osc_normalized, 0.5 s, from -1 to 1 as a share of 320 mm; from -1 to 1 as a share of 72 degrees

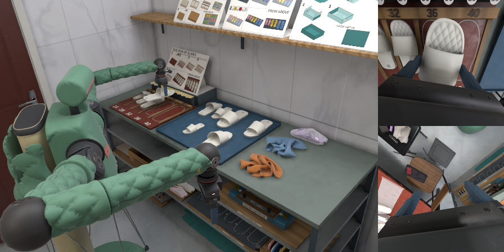R 491 -552 276, 0 0 -100, 0 100 0, 110. L 540 812 143, 0 0 -100, 27 -96 0, 92. Base. Camera 296 -1325 1043, 17 86 -49, 97 -23 -8

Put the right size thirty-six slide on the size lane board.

[0.001, 0.001, 0.000, 0.000, 0.000, 0.000, -1.00, -0.009, 0.066, -0.226, -0.001, 0.000, 0.158, -0.50, 0.000, 0.000, 0.000]
